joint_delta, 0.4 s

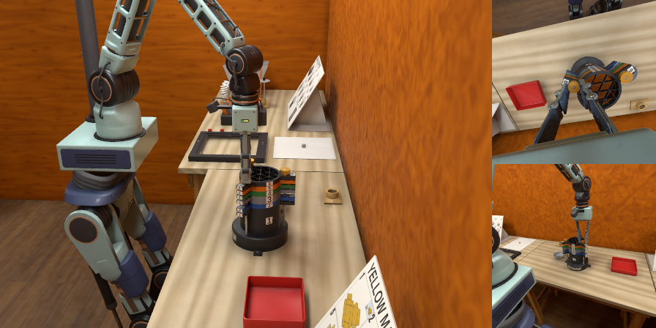R joints 23 21 -6 112 3 47 146, 418 -205 222, 0 0 -100, -6 100 0, 25. Torso joints 419. Base. Camera 505 -1315 718, -7 92 -39, 100 7 -1

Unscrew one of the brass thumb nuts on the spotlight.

R571495583504457497191489
